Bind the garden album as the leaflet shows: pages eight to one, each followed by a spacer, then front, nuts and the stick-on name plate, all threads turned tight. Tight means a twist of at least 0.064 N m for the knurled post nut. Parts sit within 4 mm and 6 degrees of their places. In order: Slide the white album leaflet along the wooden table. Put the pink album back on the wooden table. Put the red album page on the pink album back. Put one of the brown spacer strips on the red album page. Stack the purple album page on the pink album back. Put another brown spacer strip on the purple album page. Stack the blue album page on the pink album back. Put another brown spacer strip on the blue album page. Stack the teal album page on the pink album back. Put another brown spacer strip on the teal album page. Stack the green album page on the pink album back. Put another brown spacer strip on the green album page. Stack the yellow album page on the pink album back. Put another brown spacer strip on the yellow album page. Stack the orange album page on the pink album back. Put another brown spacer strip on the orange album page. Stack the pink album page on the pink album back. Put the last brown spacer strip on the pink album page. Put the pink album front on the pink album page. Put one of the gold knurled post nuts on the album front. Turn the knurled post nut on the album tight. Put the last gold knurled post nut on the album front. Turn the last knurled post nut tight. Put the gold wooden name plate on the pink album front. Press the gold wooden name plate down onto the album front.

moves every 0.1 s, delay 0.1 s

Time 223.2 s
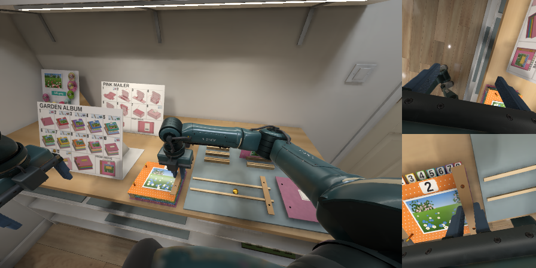C538 R472610328501600500598499482019e547566325 L401579288483598504518499598108e370517222

R446495507 L477486478
R452496506 L485491486
R462497505
R476499503
R490500502
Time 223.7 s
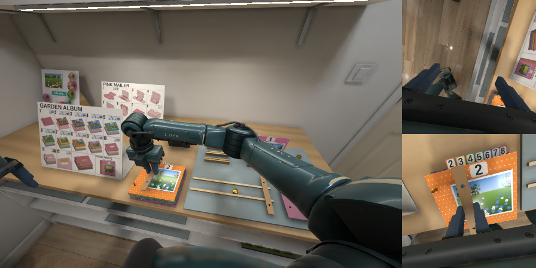C538 R451608330501600500598499482019e527562322 L394575282483598504518499598108e368521213

R498500501 L500500500
R500500500500501501500
R500500500
R501500500500500500500
R494501501
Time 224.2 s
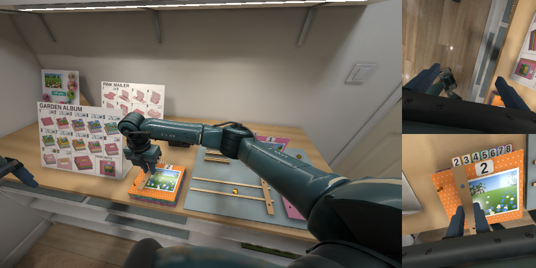C538 R450608331500600500598500481019e524561321 L394575282483598504518500598108e368521213

R482503503
R473504504
R471504504
R478503503
R489502502
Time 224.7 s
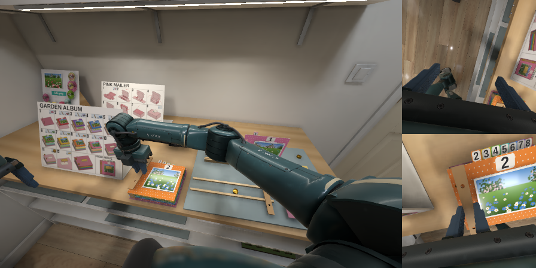C538 R438609332500600500598500481019e512558316 L394575282483598504518500598108e368521213

hold
hold
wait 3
R501500499
hold
hold
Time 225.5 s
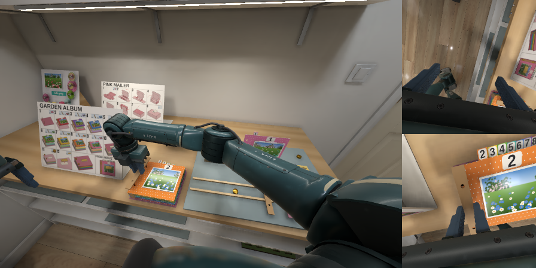C538 R438610332500600500598500481019e511558316 L394575282483598504518500598108e368521213

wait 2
R500501501500499499500
R500503501
R499505500
R499505500
R500505500
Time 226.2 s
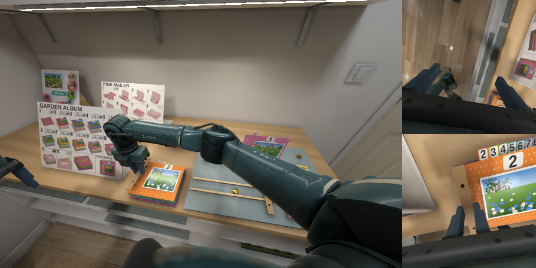C538 R438611333501600500598499482019e510559315 L394575282483598504518500598108e368521213

R500505500
R500506500
R500505500
R500505500
R500505500
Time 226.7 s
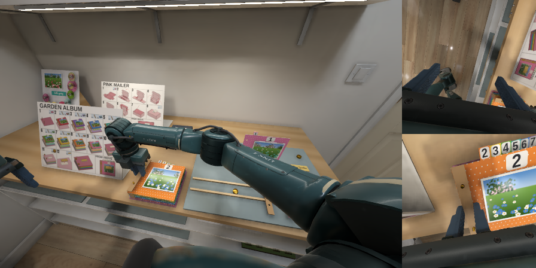C538 R438614333501600500598499482019e510560315 L394575282483598504518500598108e368521213

R500505500
R500504500
hold
hold
hold
R500500500500500500510
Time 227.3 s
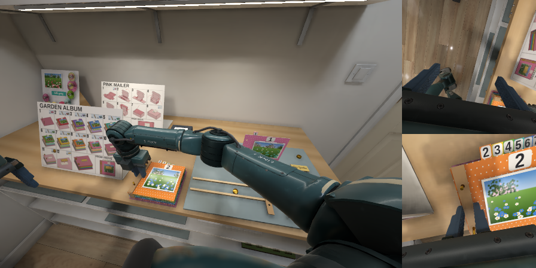C538 R438616333501600500598499482019e510561314 L394575282483598504518500598108e368521213

R500500500500500500507
hold
hold
R502494500500501500500
R505482500500502500500
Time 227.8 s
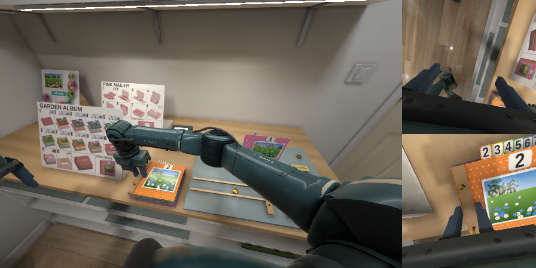C538 R438616333501600500598499482026e511561315 L394575282483598504518500598108e368521213

R516476500500505500500
R533479500500510500500e536503518
R547486500500514500500e549510520
R553490500500516500500e553511517
R554492500500517500500e553507514
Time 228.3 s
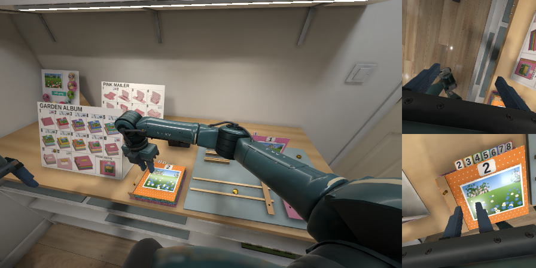C538 R453606332500600501594500467026e530562323 L394575282483598504518500598108e368521213

R554492501500517500500e554497512
R554492504499517500500e554493509
R554490507499517499500e553488506
R553490510499517499500e552485503
R552488513500517499500e550486499
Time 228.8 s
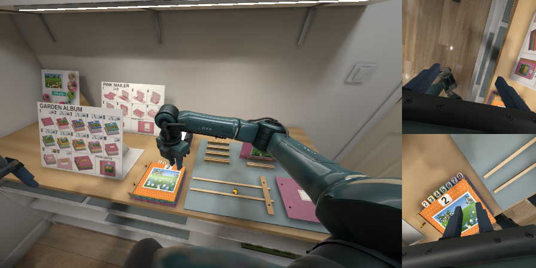C538 R481601334500600501580500440026e558558327 L394575282483598504518500598108e368521213

R551488515500516500500
R551487516499516500500
R552488515499517500500
R552487513500517499500
R552487510500516499500
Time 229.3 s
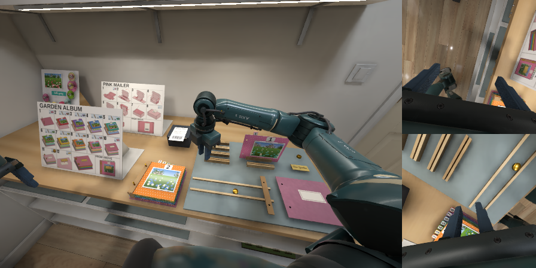C538 R508595342500600500558500419026e582554321 L394575282483598504518500598108e368521213

R552486507500516500500
R552486504500517500500
R553486502500517500500
R553486503500517499500
R552487506499517499500
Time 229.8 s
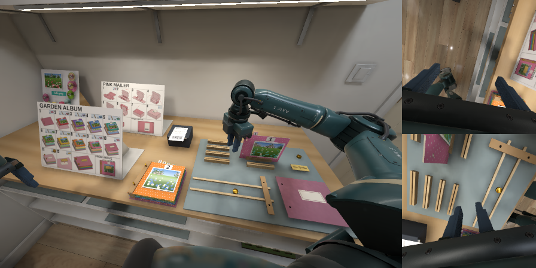C538 R533588344500600501534501406026e599550312 L394575282483598504518500598108e368521213

R551487512500517500500
R550488518500518500500
R547488523500518500500
R543489527500517499500
R537491526500515499500
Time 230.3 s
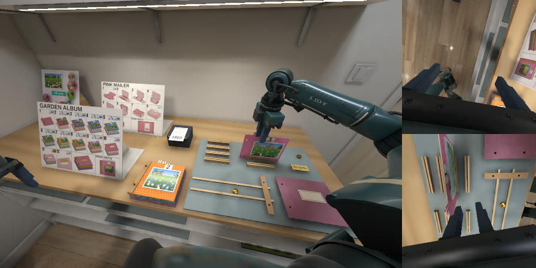C538 R559582351499600500503500400026e611545300 L394575282483598504518500598108e368521213

R529494522500511500500
R518496514500507500500
R508498506
hold
hold
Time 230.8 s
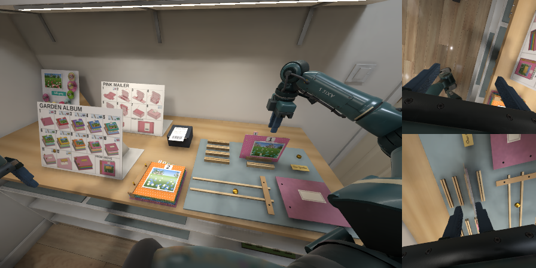C538 R572578360500600500485500401026e612545300 L394575282483598504518500598108e368521213

R500513500
R500526499501500499500
R500532498
R499527498
R499516499
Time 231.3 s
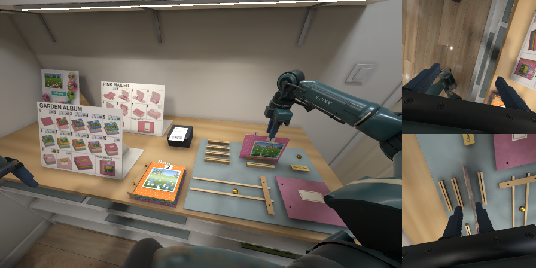C538 R572588360501600501485501401026e613546298 L394575282483598504518500598108e368521213

R500506500
hold
hold
R500500500500500500474
hold
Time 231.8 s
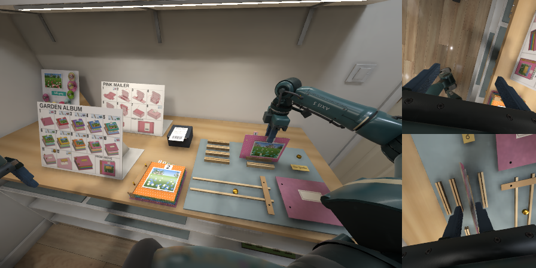C538 R572591360501600501485501401024e613547298 L394575282483598504518500598108e368521213

hold
hold
hold
hold
R500498500 L502500501500501499500
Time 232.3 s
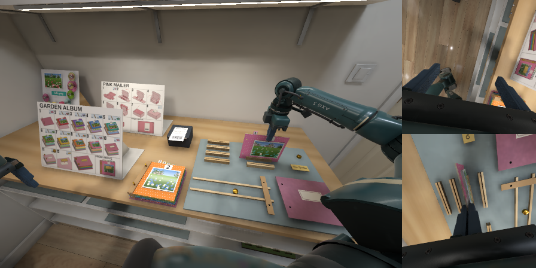C538 R572591360501600501485501401001e613547298 L394575282483598504518500598108e368521213

R500489500 L510498509503504497500
R498478499 L521497519506508495500
R492469498498503501500 L532496529510512493500e503490515
R483467495496506503500 L540495535512514490500e504490518
R468473491495511505500e488494515 L544494538513516489500e504492520
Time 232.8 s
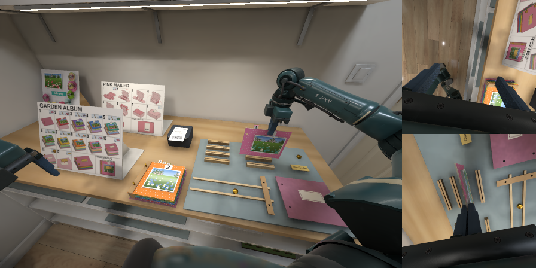C538 R569580359499600498481498402001e611545301 L406574293495598517533485593108e369517219

R456481488493516506500 L546494539514517488500e505495523
R449485486491518507500 L546493539514517488500
R448487486491519507500 L546493539514517488500
R448487486491519507500 L546493539514517489500
R448487486491519508500 L546492538514517489500
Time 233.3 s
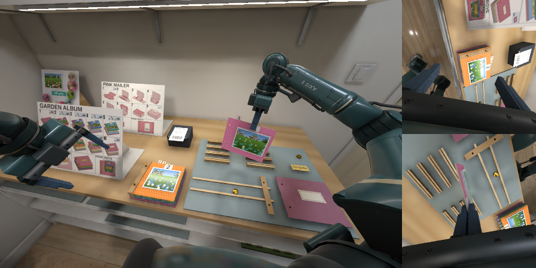C538 R544571352485598486453481414001e602545310 L430570312523590537553457573108e372516232

R449487486491519508500 L546492538514516488500e509503530
R449486487492519507500 L546492537513516488500e509507531
R449486487492519507500 L546491537514517489500e510512533
R448486487491519508500 L545491537514517489500
R448486488491518508500 L544492536514516489500
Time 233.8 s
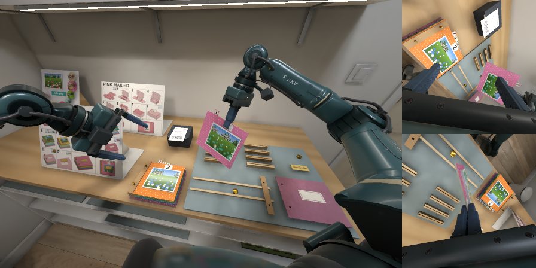C538 R519565346468593481433463435001e594545316 L452566330549575545559434546108e376519245

R449486488491518507500 L542492533513515489500
R450486488492518507500 L535493527511513491500
R453487489492518507500 L525495520508509493500
R462489491493515506500 L514497511504505496500
R472492493495510504500
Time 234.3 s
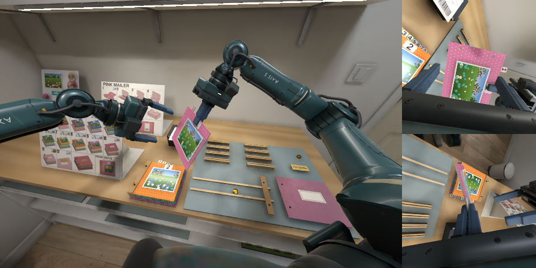C538 R492558339449584480423445468001e582546322 L471563343570557543554418520108e384531262

R485496496498505503500
hold
R500500501
hold
L501501501501500500500
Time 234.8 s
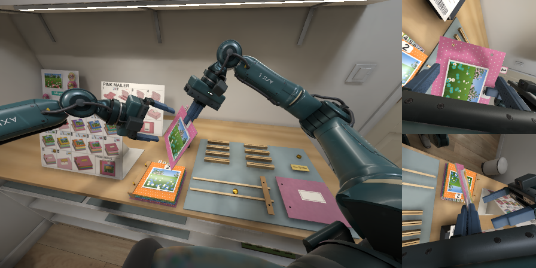C538 R488557338446582481423443472001e580546323 L471563344570557543554418520108e384531262

L508507504501501499500
L516513507501501499500
L517514508501501499500
L514511507
L507507504
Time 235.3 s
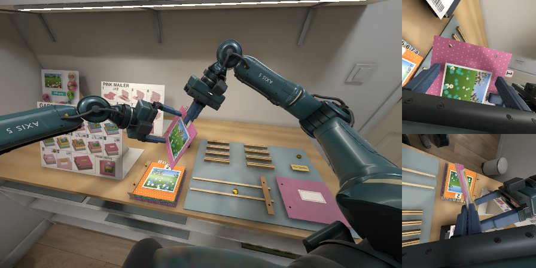C538 R488557338446582481423443472001e580546323 L477568346572555543553417517108e387534267

L503503501
hold
hold
L500500500500500500460
L500500500500500500460
L500500500500500499460
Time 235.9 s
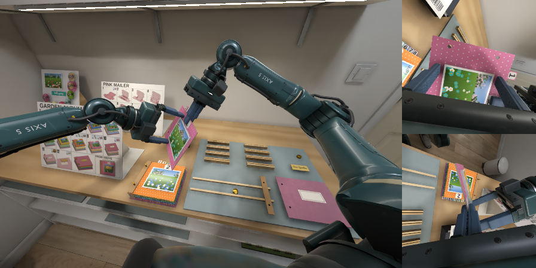C538 R488557338446582481422443472001e580546323 L478569347571555543553417517098e388534267

L500500500500500499460
L500500500500500500490
L500500500500500500490
L500500500500500500490
hold
hold
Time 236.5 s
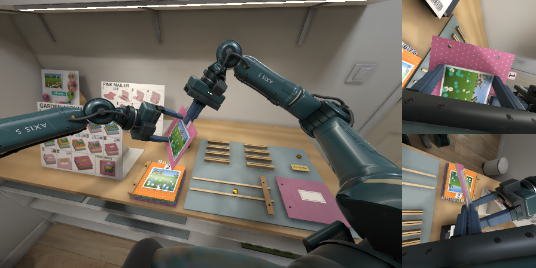C538 R488557338446582481422443472001e580545323 L478568347572555543553417517094e388534267

hold
hold
R500499500500500500527
hold
hold
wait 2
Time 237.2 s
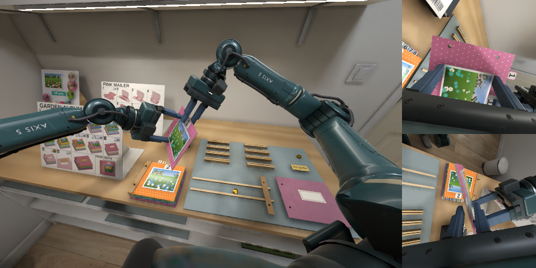C538 R488556338446582481422443472028e580545323 L478569347572555543553417517094e388534267

hold
R504495501
R510486503
R519477505501498501500 L499504498498498502500
R527475504502493501500 L495511495494493505500
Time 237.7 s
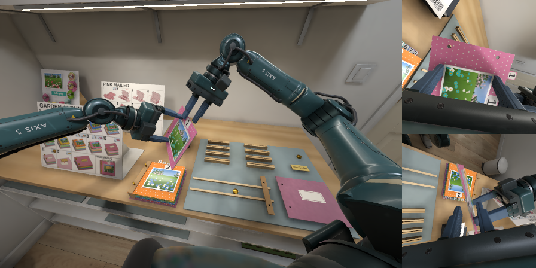C538 R492551339446582481423443471028e581543323 L477569347571556543554418519094e388534267

R532487499505484500500 L490519491490487508500
R532507492508475500500 L486526487486482512500
R530524487510469501500 L483531485483479514500e519452502
R530530486510466501500 L481532484481477515500
R531530486510466501500 L480532483481476515500
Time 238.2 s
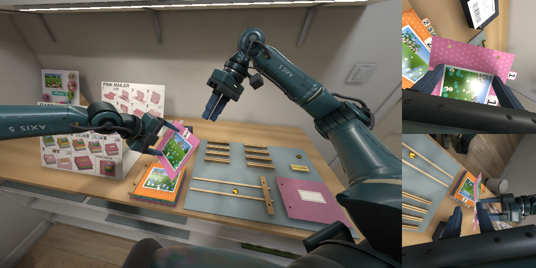C538 R508556335456585471445449434028e589546319 L470583340542579544557439555094e395514267

R530529486510466501500 L479532482481476515500
R531529486511466501500 L480531481481477515500
R531529487511466501500 L481531480481477515500
R531529488511466501500e519503486 L482530479482477515500
R530529488510467501500e519503485 L483528480482478515500
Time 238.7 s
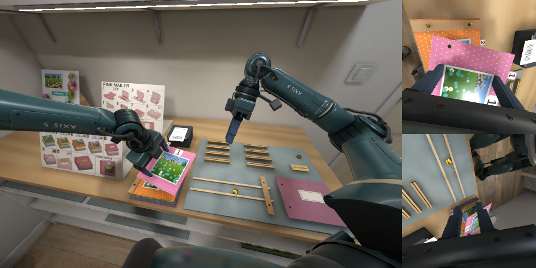C538 R524571329474591467496465406028e598551312 L459599330502597523538478590094e409508274

R530529488510467501500 L485524483484481513500
R530529488511466501500 L488519486488486510500
R530529489511466501500 L493512491493491506500
R530528489511466501500 L497505495
R531529490511466501500 L500501499499499500500
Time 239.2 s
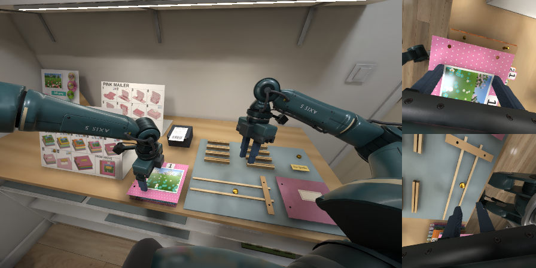C538 R540586322491596475552483416028e609552302 L454608324483598504518500598094e417511280

R530529490510466501500
R529528490510467501500
R529528490511467501500
R529528490511467501500
R528529491510467501500
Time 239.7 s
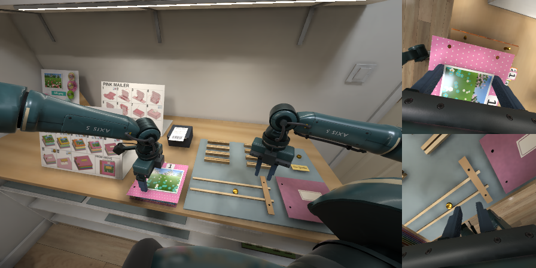C538 R555601317500600492591497459028e621544285 L454608324483599503518500598094e417511280

R522528493508474500500
R513526495505484500500
R506520498502493500500
R502510500
hold
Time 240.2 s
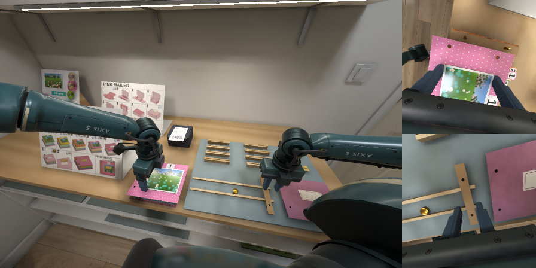C538 R562613315500600500599499484028e624539278 L454608324483599503518500598094e417511280

hold
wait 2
R499512499 L495502507
R498524498500499501500 L490504514500501500500e492514503
R499526498 L488505516e491516503
R500520499 L489504514e495512503
